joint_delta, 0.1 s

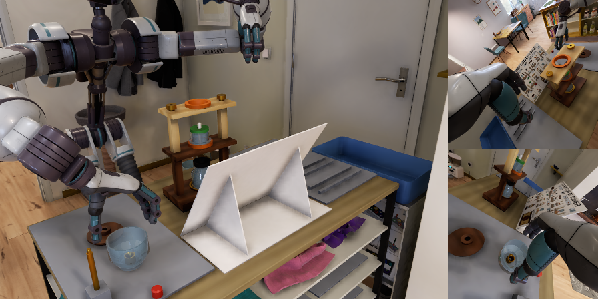R joints 118 44 -107 61 -42 68 98, 851 -308 122, 0 2 -100, 6 100 2, 108, tips 21 -7 153, 30 122 155, 6 122 155. L joints 111 66 -54 115 89 -84 18, 651 282 423, 0 0 -100, -86 50 0, 59, tips 21 -18 153, 34 -98 154, 9 -98 154. Torso joints 448. Base. Camera 1548 -568 588, -72 58 -38, 64 77 -3

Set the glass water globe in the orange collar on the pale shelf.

R495499501498500497497501t500501500i500500500m500500500 L500500500500500500500501t500500500i500500500m500500500 B500500500
